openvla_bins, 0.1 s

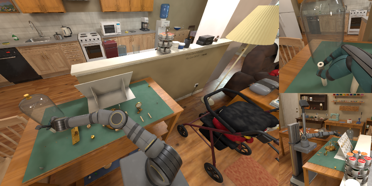R -589 218 601, -71 67 23, -37 -63 68, 5, tips 13 27 105, 13 52 106, 5 36 62. Base. Camera 659, 0 -73 -68

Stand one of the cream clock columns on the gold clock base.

128 128 128 128 128 128 0 128 128 128 128 128 128 128 128 128 128 128 128
